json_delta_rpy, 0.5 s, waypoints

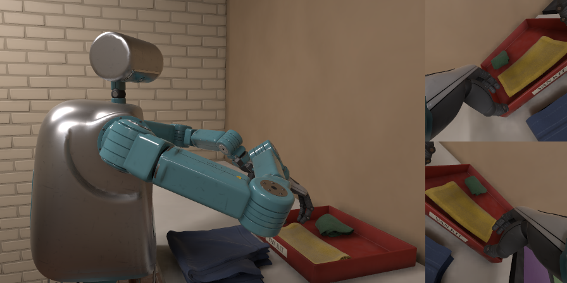R 536 -127 151, -1 0 -100, 100 -2 -1, 41, tips 15 19 125, 21 75 125, 4 75 125. L 538 101 151, -1 0 -100, -100 1 1, 41, tips 15 -19 125, 21 -75 125, 4 -74 126. Base. Camera -17 -990 520, 33 93 -14, 94 -33 1

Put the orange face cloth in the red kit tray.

{"right": {"position": {"x": -2.5, "y": 2.0, "z": 1.8}, "rotation": {"roll": -0.2, "pitch": -0.2, "yaw": 0.0}, "thumb": {"thumb_x": 0.2, "thumb_y": -0.2, "thumb_z": -0.4}, "index": {"index_x": 0.0, "index_y": -0.1, "index_z": 0.0}, "middle": {"middle_x": 0.0, "middle_y": 0.1, "middle_z": 0.0}}, "left": {"position": {"x": -2.4, "y": 2.2, "z": 1.3}, "rotation": {"roll": -0.2, "pitch": -0.2, "yaw": 0.0}, "thumb": {"thumb_x": 0.0, "thumb_y": -0.1, "thumb_z": 0.0}, "index": {"index_x": 0.3, "index_y": -0.8, "index_z": 0.4}, "middle": {"middle_x": 0.0, "middle_y": 0.2, "middle_z": 0.0}}, "base": {"forward": -72.6, "left": 56.1, "turn_left": 0.0}}
